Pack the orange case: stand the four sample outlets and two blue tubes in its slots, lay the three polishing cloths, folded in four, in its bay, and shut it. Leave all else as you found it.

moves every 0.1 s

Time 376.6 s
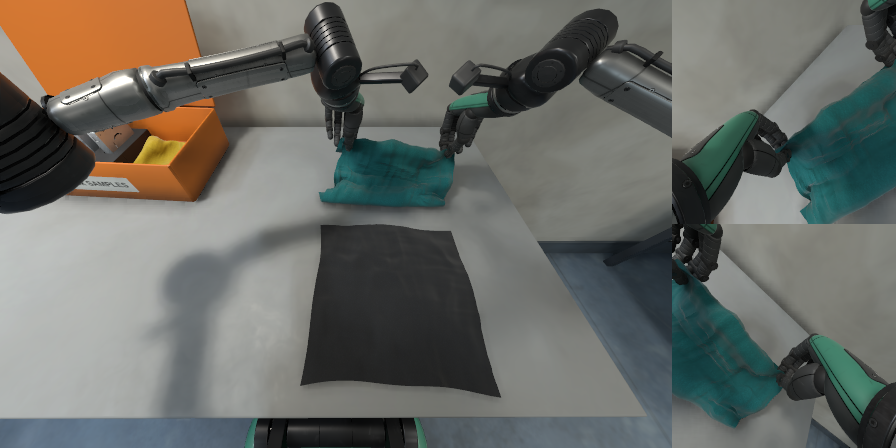C554 R557569348500600499489501599000t515544622i518558625m503555624r487552621l473553609e614538260 L508570352499600500479500402000t515455621i519442625m504444624r487447622l473445610e425528291 E500538

R499478505500498500500 L499478503
R499478505500498500500 L499478504
R499478506500498500500 L498478504500499500500
R499478506500498500500e495491508 L498478504
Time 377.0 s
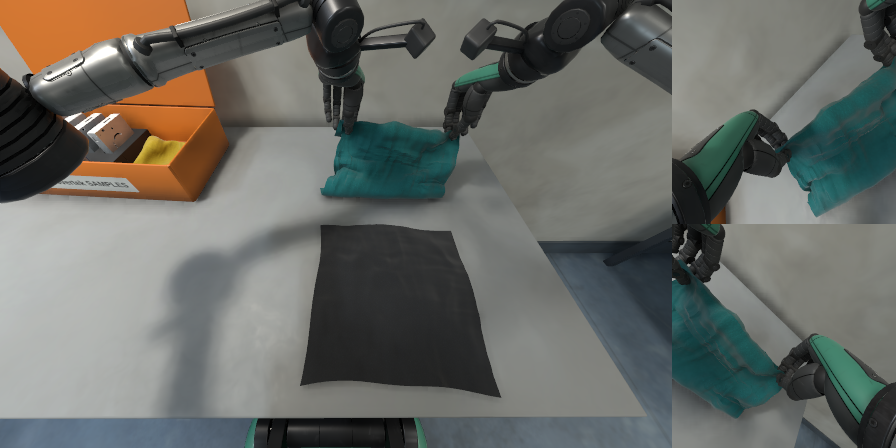C554 R557560350500600499486501599000t515544622i518558625m503555624r487552621l473553609e613536263 L507561354500600499479499402000t515455621i519442625m504444624r487447622l473445610e426524292 E500538

R499478506500498500500e495490508 L498478504
R499478506 L498478504
R499478506500498500500 L498478504500499500500
R499478506 L498477505e503487498
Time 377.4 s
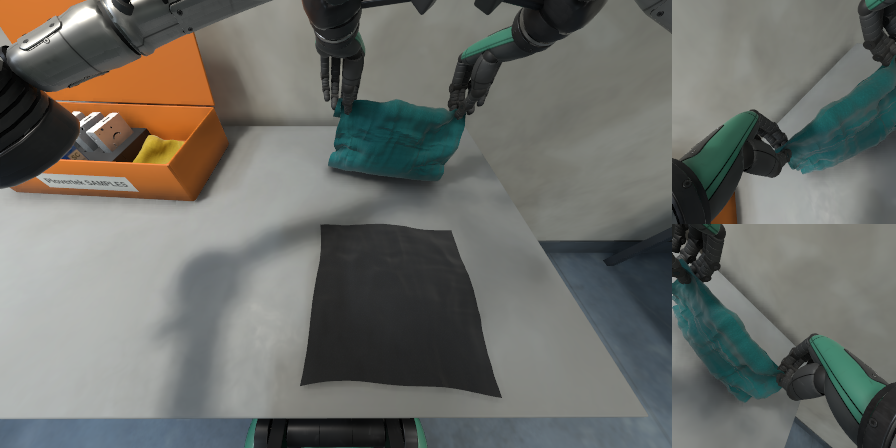C554 R556550353500600499483501599000t515544622i518558625m503555624r487552621l473553609e610532266 L506550355500600499480499402000t515455621i519442625m504444624r487447622l473445610e427521291 E500538

R498478506500498500500 L498478504
R499478506500498500500 L498477504
R499478506 L498478504500499500500
R499478507500498500500 L498478505
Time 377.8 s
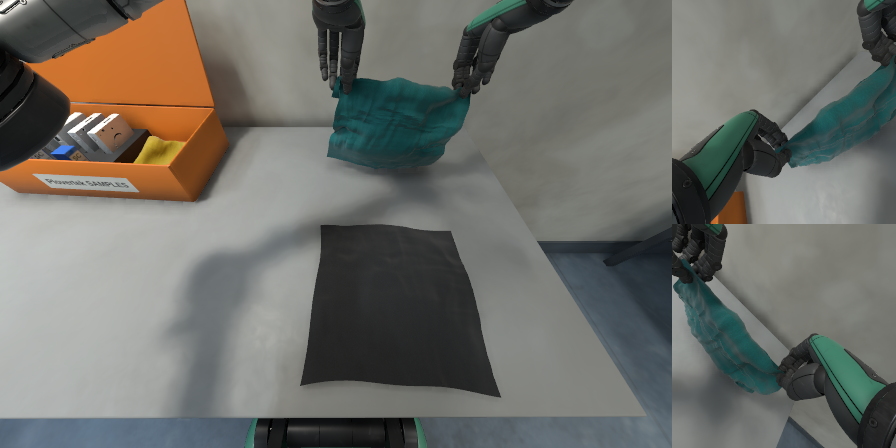C554 R556543355500600499481501598000t515544622i518558625m503555624r487552621l473553609e607529270 L506543357500600499480499402000t515455621i519442625m504444624r487447622l473445610e430516291 E500538

R498478507 L498478505
R499478506500498499500 L498478504
R499477506501498499500 L498477504500499500500
R498478506 L498477504
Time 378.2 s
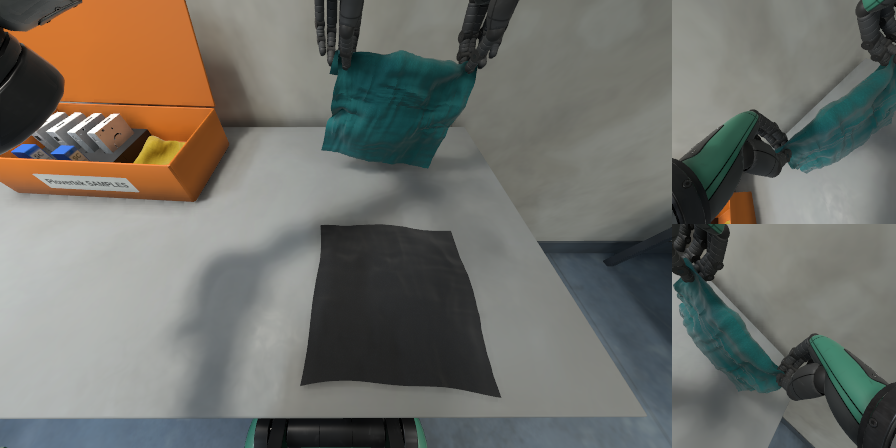C554 R555532358501600499478501598000t515544622i518558625m503555624r487552621l473553609e603526274 L505533359500600499482499402000t515455621i519442625m504444624r487447622l473445610e432512291 E500538

R499481505500499500500 L498480504
R499484504500499500500 L498483503
R499487503500499500500 L498488502
R500491502500499500500 L499491501501499500500
